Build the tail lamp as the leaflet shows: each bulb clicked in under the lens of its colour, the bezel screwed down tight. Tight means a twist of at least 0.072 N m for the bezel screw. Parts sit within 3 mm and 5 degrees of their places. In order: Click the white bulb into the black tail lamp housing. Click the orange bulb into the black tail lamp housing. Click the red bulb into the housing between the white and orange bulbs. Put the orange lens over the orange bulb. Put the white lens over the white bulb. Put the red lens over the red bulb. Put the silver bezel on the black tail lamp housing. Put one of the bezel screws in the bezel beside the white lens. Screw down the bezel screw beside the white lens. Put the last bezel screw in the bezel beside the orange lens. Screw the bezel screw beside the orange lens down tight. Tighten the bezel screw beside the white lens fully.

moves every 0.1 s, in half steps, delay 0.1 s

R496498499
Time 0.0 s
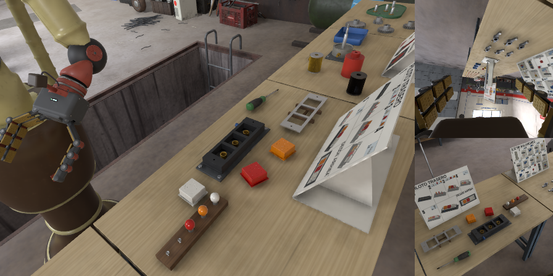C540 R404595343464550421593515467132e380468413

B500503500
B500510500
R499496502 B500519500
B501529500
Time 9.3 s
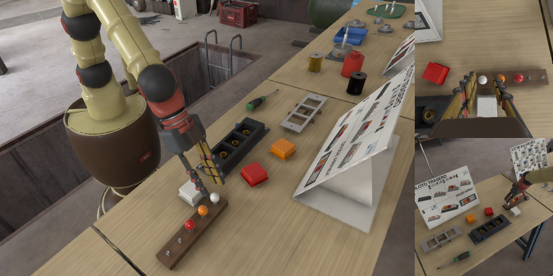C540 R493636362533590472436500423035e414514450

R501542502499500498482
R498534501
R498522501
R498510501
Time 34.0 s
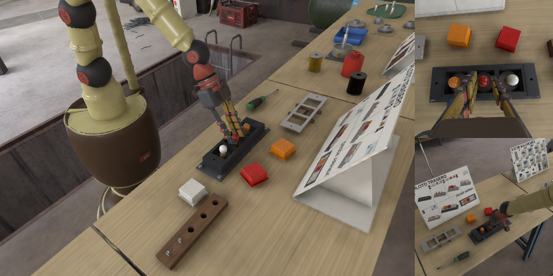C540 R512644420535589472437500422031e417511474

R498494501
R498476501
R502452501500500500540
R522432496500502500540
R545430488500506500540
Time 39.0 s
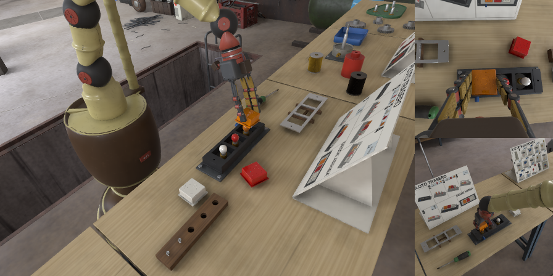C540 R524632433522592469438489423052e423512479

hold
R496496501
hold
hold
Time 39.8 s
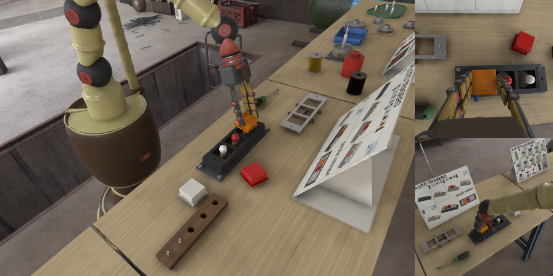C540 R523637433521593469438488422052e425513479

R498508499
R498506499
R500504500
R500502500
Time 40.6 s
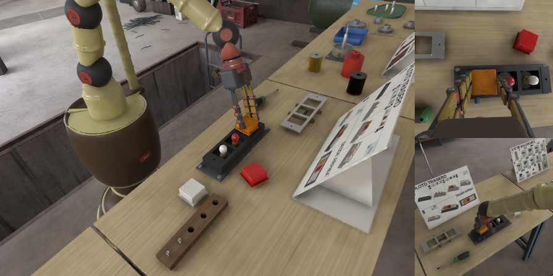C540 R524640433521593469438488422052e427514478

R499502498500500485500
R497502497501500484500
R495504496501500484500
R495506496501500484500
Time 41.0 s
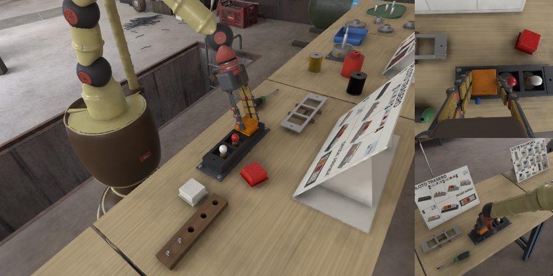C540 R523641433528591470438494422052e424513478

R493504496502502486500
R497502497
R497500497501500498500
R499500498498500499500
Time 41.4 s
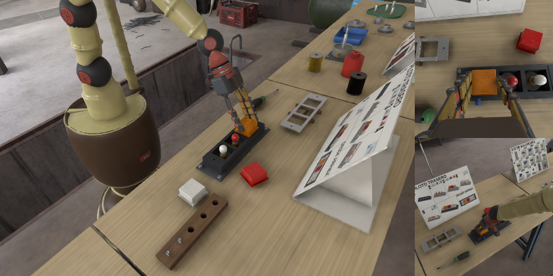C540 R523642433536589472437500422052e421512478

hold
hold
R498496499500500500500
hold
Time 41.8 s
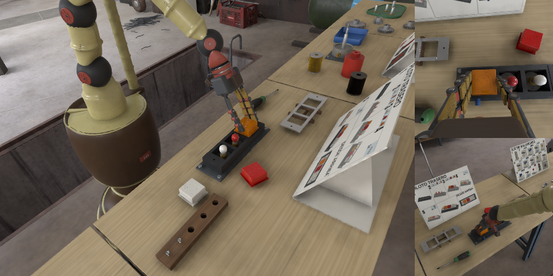C540 R523642433536589471438500422052e421512478

hold
hold
R498498499500500500514
R498498499500500500509
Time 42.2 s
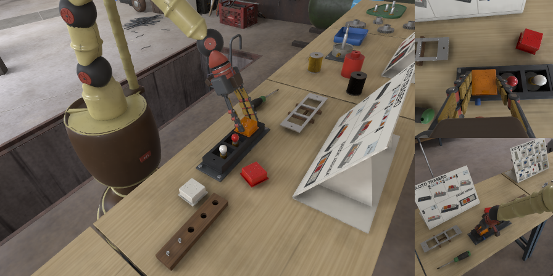C540 R523642433536589471438500422052e421512479

hold
hold
hold
hold
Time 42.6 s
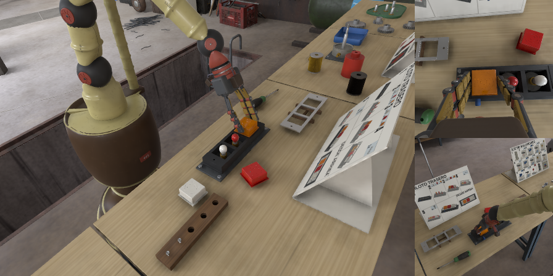C540 R523642433536589471438500422061e421512478

R496494499
R496478499
R497458497500502500515
R485442481
R466442459
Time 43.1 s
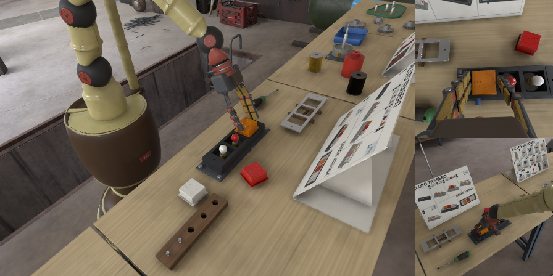C540 R523638433536589471437500422061e419511479

R449458433
R439480417502502501500
R434496412
R433498409499504502500
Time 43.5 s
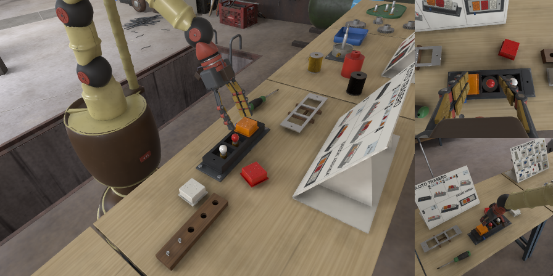C540 R514630421536589472437501422074e411508478

R432496411499504502500
R432496411499504502500
R433496409499504502500
R431498409499504502500
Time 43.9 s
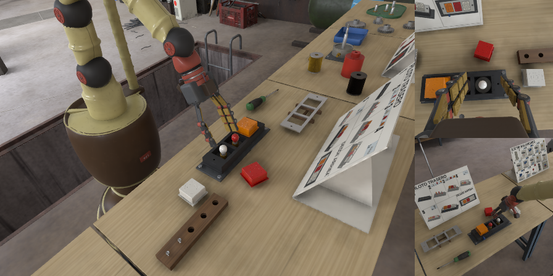C540 R500630403535589472436501424076e406507473

R431498409501504502500
R432500411
R438512415499502502500
R442528422
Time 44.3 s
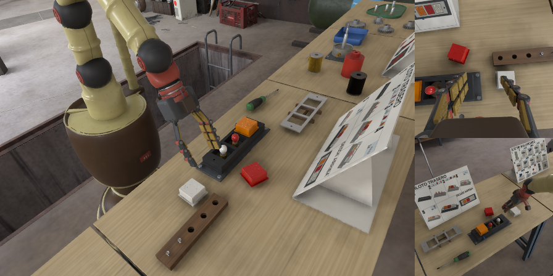C540 R487630384533590472434501425076e404508467

R460538446497502503500
R480540475
R495528496498502501500
hold
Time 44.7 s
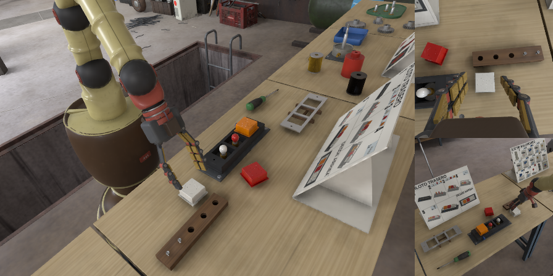C540 R478637372532590472434500425076e405511460

hold
hold
hold
hold
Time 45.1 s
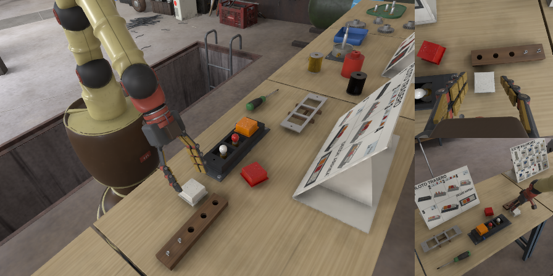C540 R478639373532590471433500426076e406511459

R499498502
hold
R499498504
hold
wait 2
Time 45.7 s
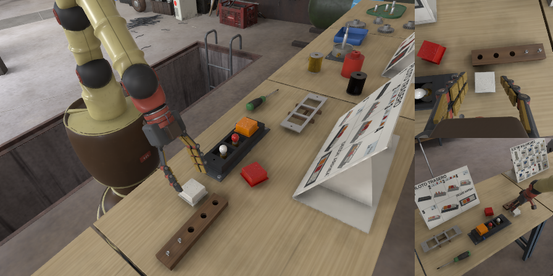C540 R478639373532590471433500426076e406511459

R496512499
R496526499
R496536499
R496534499
R496528501
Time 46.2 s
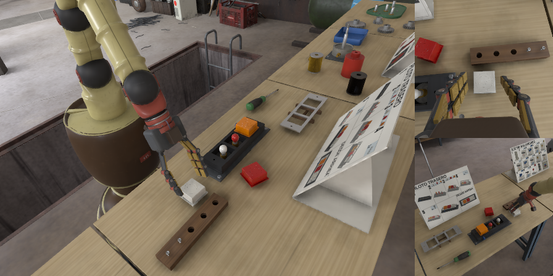C540 R478644373532590471433500426076e407513457

R498518501500502500500
hold
hold
R498498501
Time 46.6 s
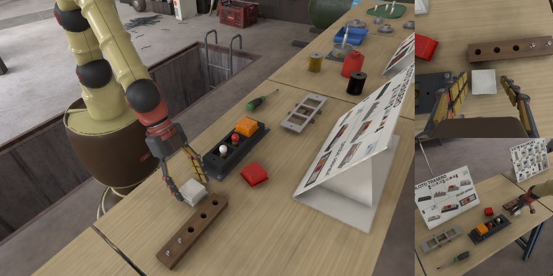C540 R478649373531590471432500426076e409514455

hold
R498498501500500500470
hold
hold
hold
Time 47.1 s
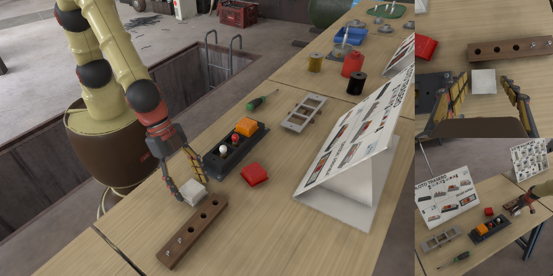C540 R478649373531590471432500426073e409514455

hold
hold
hold
hold
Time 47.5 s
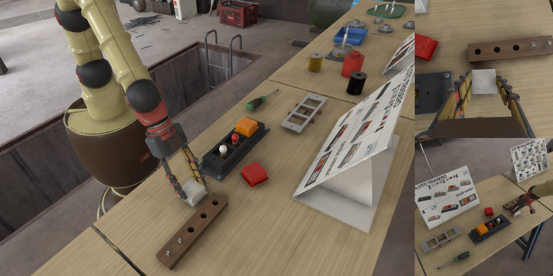C540 R478649373531590471432500426052e409514455

R499494502
R499478502
R499456502500500500490
R502430507
R509414517501498502500
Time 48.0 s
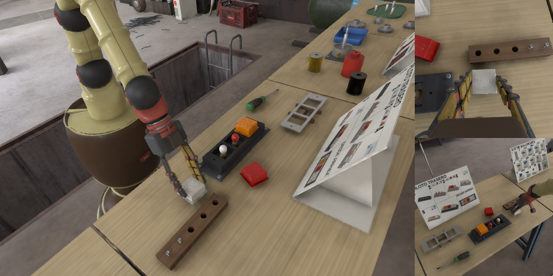C540 R478645373531590471432500426052e408513456

R525420541500496506500
R544436563499496510500
R554462579499496512500
R558478586499496510500
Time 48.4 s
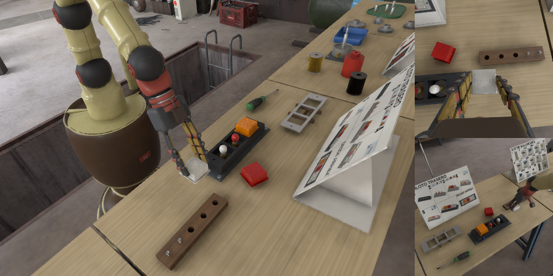C540 R483630380528591471434497425052e404508466

R559492588501496511500
R559498588501494511500
R555508581500494508500
R548520570500496506500
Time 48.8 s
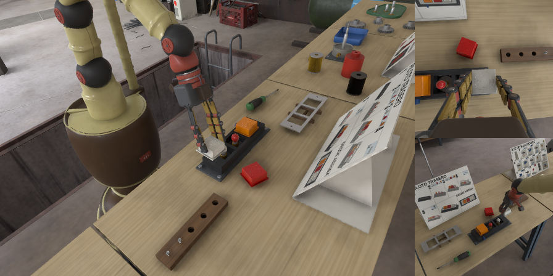C540 R495628398521593471437490423052e408508471

R528532546
R511536520
R499524502
hold
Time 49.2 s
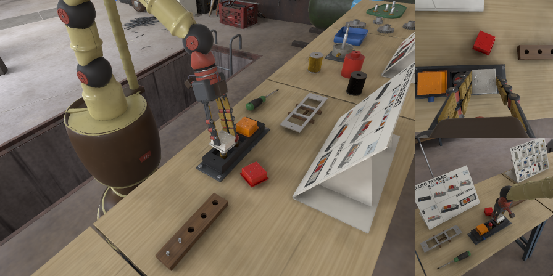C540 R503634408518594471438488422052e414510472

R496496501500500500500
hold
hold
hold
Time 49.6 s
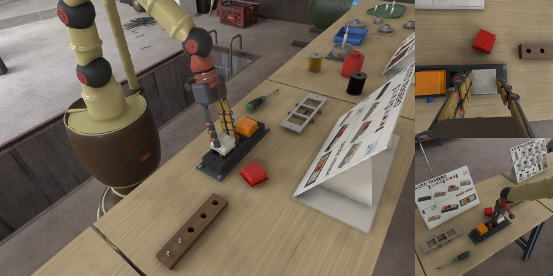C540 R503635408518594471438488422052e415510472

hold
R497496497
hold
hold
hold
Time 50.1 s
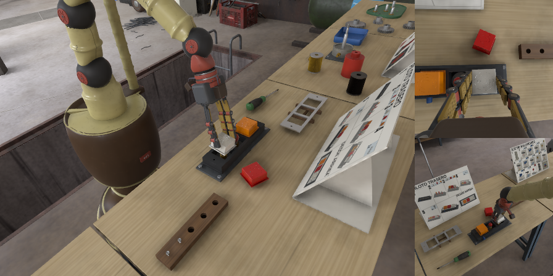C540 R503635407518594471438488422052e415510472

R496502499
R496508501
R496512501
R496510499
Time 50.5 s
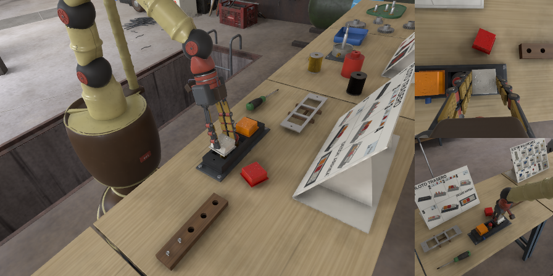C540 R503637407518594471438488422052e415510471

R496506499
R498504499
R500502500
R504500499
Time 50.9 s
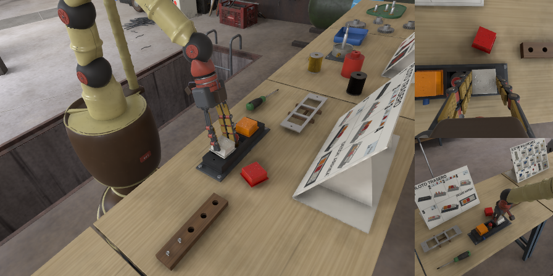C540 R502639407518594471438488422052e416511471

R504498499
R504498501501500498500
R500500500500500492500
R496502499502500486500
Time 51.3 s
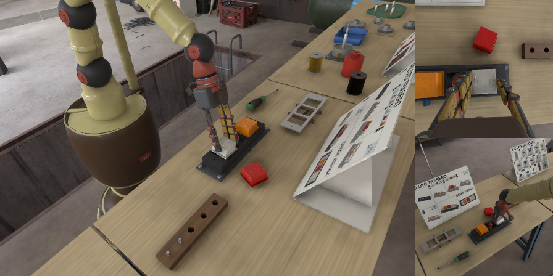C540 R503639408518594472438489422052e417511470

R494506498503500484500
R494506498501500484500
R492506498500500485500
R492506498501500488500
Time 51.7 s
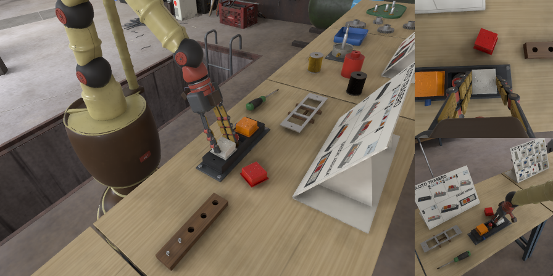C540 R502641407529592473438497422052e414511471

hold
R497502497501500498500
R498502499
hold
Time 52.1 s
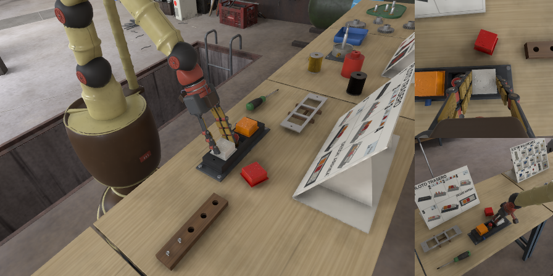C540 R502641407533590473438500422052e412510471

R498496499
hold
hold
hold
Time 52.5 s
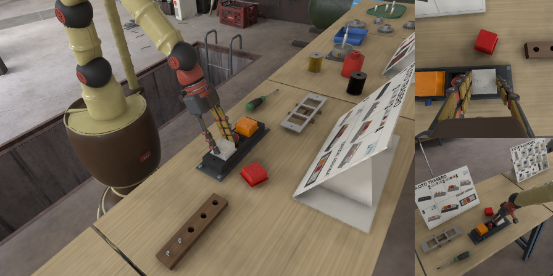C540 R502641407533591473437500422052e412510471

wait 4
R498496499500500500514
R498496499500500500509
hold
hold
hold
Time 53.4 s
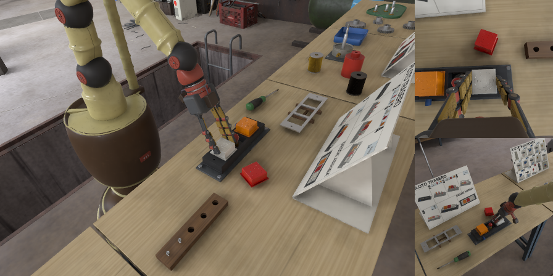C540 R502641407533591474437500422052e412510471

R496498501
hold
R496484499
R498464499500500500515
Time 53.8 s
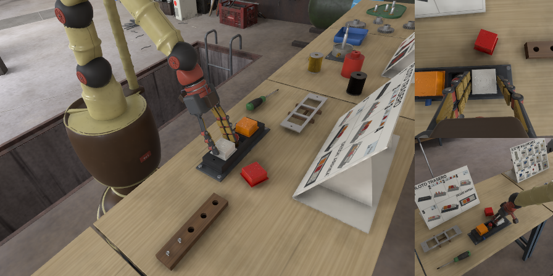C540 R502641407533591473437500422061e412510471

R512448487498506499500
R535446467499516498500
R558458444499530498500
R573480430501542498500
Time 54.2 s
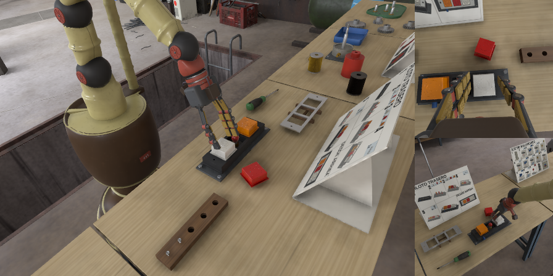C540 R505632404532590471434500425065e411509472

R576506427499546498500
R573522430497544497500
R552532451497532497500
R524538474497518497500
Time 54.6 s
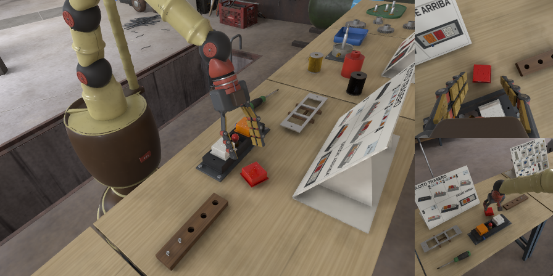C540 R520633390523590463415500448076e426517464

R504530493
hold
hold
R496498501500500500500
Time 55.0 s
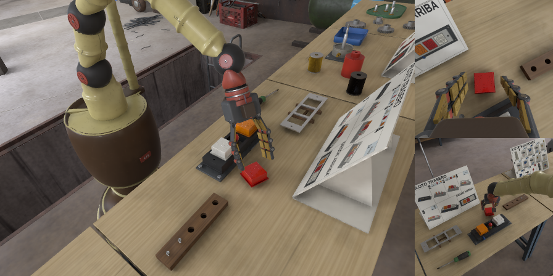C540 R524639386520589460411500455076e432521461

hold
R498498499
R498506499
R498522499500498500500
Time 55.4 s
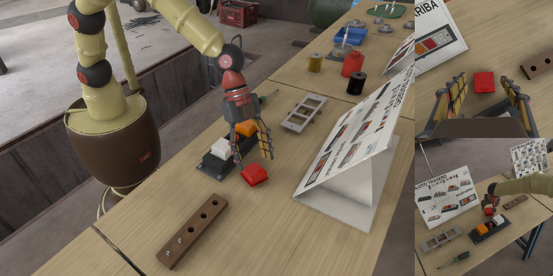C540 R524639387520589460411500455076e432521461

R498536499500496500500
R501540498500496500500
R498534499500496500500
R498524499
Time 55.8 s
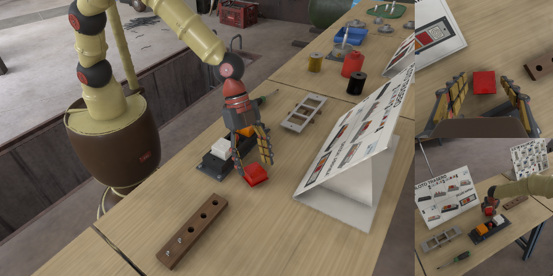C540 R524646386521589460411500454076e435524459

R496512501
hold
hold
hold
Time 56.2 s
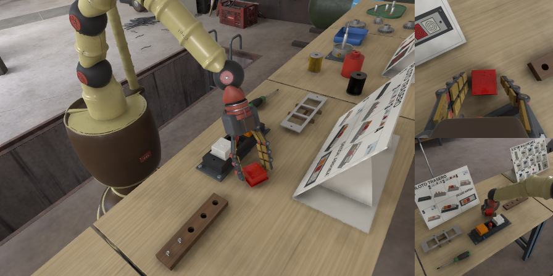C540 R524650387521589461412500453076e436525458

R498496499500500500470
hold
hold
hold
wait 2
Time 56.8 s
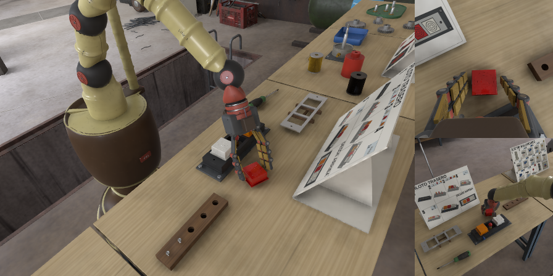C540 R524650386521589461412500453072e436525458

hold
hold
hold
hold
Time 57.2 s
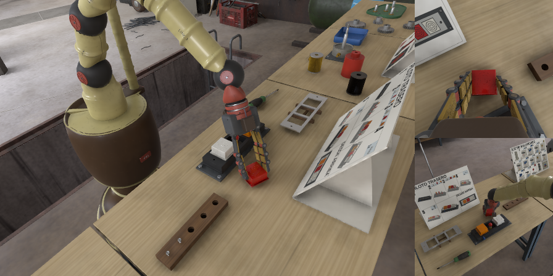C540 R524650386521589461412500453052e436525458

hold
R498484499501500498490
R498466499
R496442501500490500500
R494426507502474501500
R494428513504456499500
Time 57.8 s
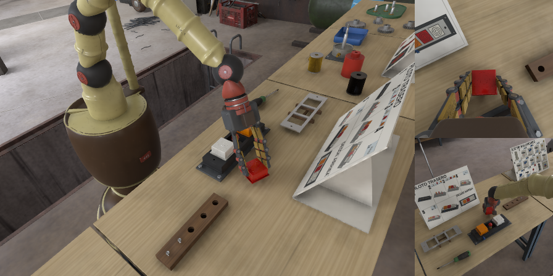C540 R524644387522589461413500451052e433523459

R492444519504446499500
R491460522504440499500
R490468528506438502500
R488474532506434502500
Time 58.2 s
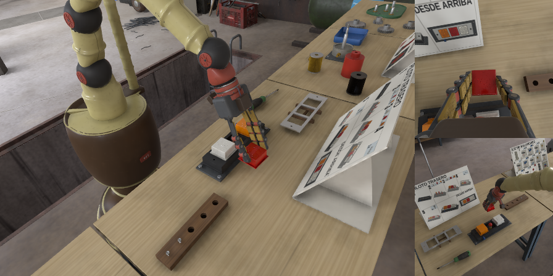C540 R523633390534590473435502424052e424516461

R487480538506430502500
R486486540506428502500
R486490540507428504500
R484494541507428506500
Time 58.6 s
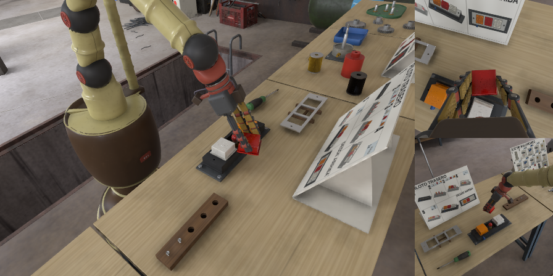C540 R521629397541591494478504403052e420515460

R483498543505426506500
R481498542503426505500
R481498544503428505500
R478498546502428507500
